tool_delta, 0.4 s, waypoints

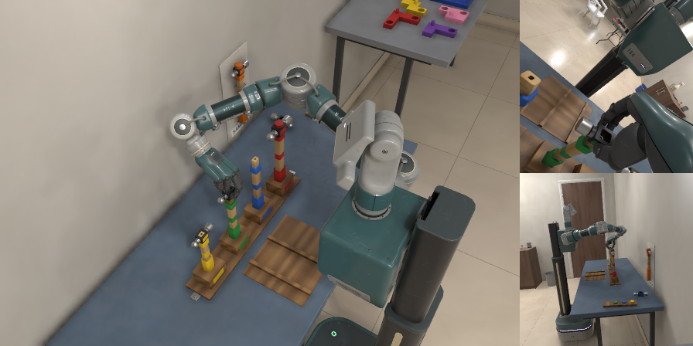R -127 1037 866, 7 98 -18, 84 -16 -52, 20, tips 16 27 124, 24 62 125, 7 62 125, -10 43 56, -22 42 51. Base. Camera 1304, -3 74 67, 100 4 0

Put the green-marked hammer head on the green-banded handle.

R499501503515512500485t503525492i498488496m499488495r500500500l500500500 B500500500
